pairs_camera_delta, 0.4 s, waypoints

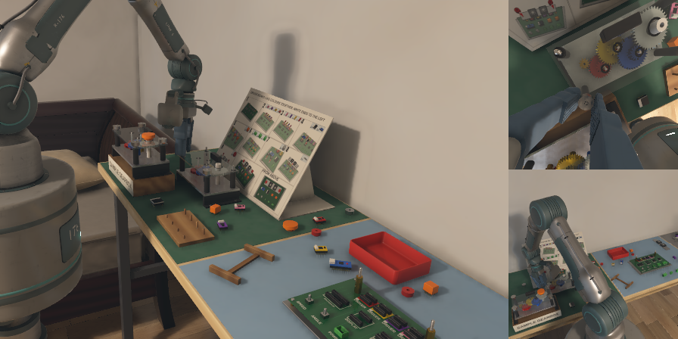R -219 -55 1446, -8 97 21, -21 19 -96, 22. Base. Camera 1363, 5 -94 -35

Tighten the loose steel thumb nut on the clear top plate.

position x=-7 y=-2 z=+6 rotation rx=-2.6 ry=+47.6 rz=+18.1 grip=-6 | base forward=+0 left=+0 turn_left=+0.0
